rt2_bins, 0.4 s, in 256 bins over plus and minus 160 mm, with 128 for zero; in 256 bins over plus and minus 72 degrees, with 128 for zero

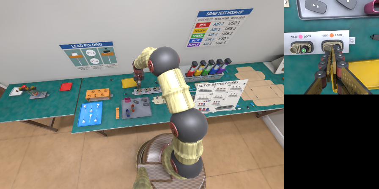R 630 228 98, 0 0 -100, -13 99 0, 0. Base. Camera 47 195 930, 51 0 -86, 1 -100 0

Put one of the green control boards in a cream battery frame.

0 128 128 118 128 128 128 255 128 128 128
